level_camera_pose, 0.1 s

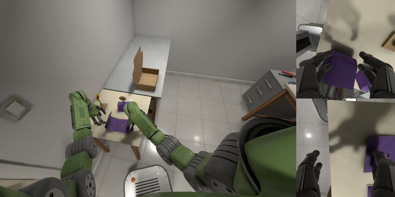R -88 817 345, 5 100 -1, -99 5 12, 126, tips 18 -74 147, 18 74 146, -18 74 147, -18 -74 147. L -344 749 377, 23 97 -3, -27 9 96, 67, tips 18 42 146, 18 -42 147, -18 -42 146, -18 42 147. Base. Camera 849, 0 80 60, 100 0 0
R478704336505600499401505512126t500500500i500500500m500500500r500500500 L414687344523597497473509596067t500500500i500500500m500500500r500500500 B500500500

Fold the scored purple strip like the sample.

R478705336505600499401505512126 L414687344524597497473509596067i500500501
